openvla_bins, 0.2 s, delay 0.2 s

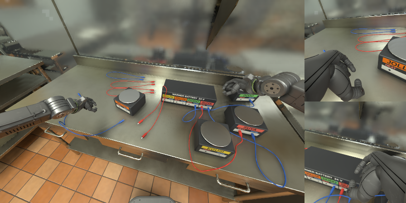R 355 -51 552, -51 44 74, 34 -69 64, 8, tips 15 24 90, 15 54 92, 6 36 62, -8 34 55, -18 33 50. L -311 33 612, 46 45 76, 44 63 -64, 10, tips 14 -23 90, 14 -55 92, 6 -36 63, -8 -34 56, -18 -33 50. Base. Head 0 45. Camera 565, 0 -71 -71

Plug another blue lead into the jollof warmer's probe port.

129 128 128 128 128 128 28 128 128 128 128 128 128 128 128 128 128 128 128 128 128 128 154 146 134 123 116 117 32 128 128 128 128 128 128 128 128 128 128 128 128 128 128 128 128 128 128 128 128
